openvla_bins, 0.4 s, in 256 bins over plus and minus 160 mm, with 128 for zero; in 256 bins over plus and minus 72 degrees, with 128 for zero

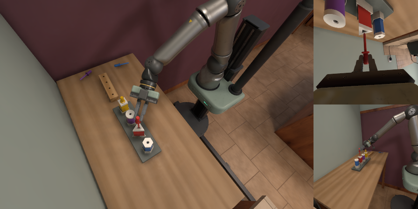R -75 53 633, -28 96 1, 95 28 -10, 15. Base. Camera 788, 6 -51 -86

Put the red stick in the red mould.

127 138 145 128 128 128 0 128 128 128
